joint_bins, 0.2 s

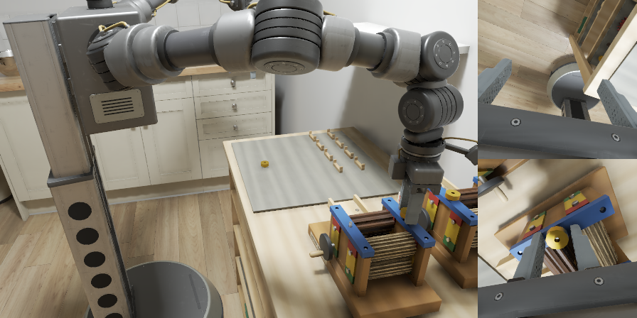R joints 110 53 -134 59 -71 24 -58, 538 -616 156, 0 0 -100, -45 -89 0, 34. L joints 118 34 -125 97 -69 21 149, 552 311 220, 0 0 -100, 0 -100 0, 110. Torso joints 742. Base. Camera 68 -1049 575, 27 85 -46, 95 -32 -5

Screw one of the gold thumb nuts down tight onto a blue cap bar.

130 126 123 129 130 131 42 78 128 128 128 128 128 128 128 255 128 128 128 128
